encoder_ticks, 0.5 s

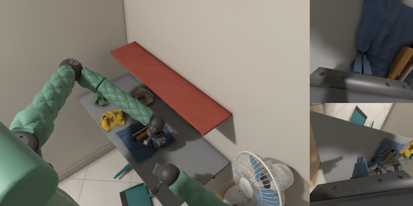R joints 80 32 -105 128 -130 58 -103, 550 85 123, 23 43 -87, -54 80 25, 0. L joints 78 56 -108 114 72 -68 65, 648 286 14, 0 0 -100, -6 100 0, 2. Torso joints 752. Base. Camera 208 -330 1164, 39 57 -72, 82 -57 0
2958,2407,856,3508,563,2706,872,0,2940,2689,825,3340,2865,1276,2791,2,752,0,0,2048

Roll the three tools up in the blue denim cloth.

2958,2407,856,3508,563,2706,872,0,2941,2694,828,3342,2869,1277,2783,2,752,0,0,2048
